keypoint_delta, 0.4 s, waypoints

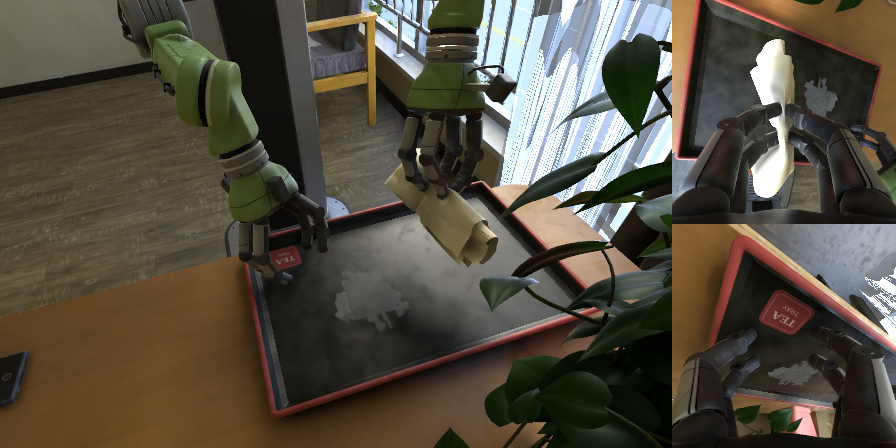R -91 439 411, 30 93 -23, 63 -1 78, 60, tips 18 -38 147, 18 38 146, -18 38 146, -18 -38 146. L 110 335 434, -8 92 -39, -86 -26 -44, 0, tips 18 7 147, 18 -9 147, -18 -8 145, -18 9 145. Camera 465, -5 67 74, 100 7 0

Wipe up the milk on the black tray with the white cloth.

R499505500497501499503500505t501499500i500502501m500500500r500500500 L499500499502501501502500501t500466476i500547462m500542467r500457467
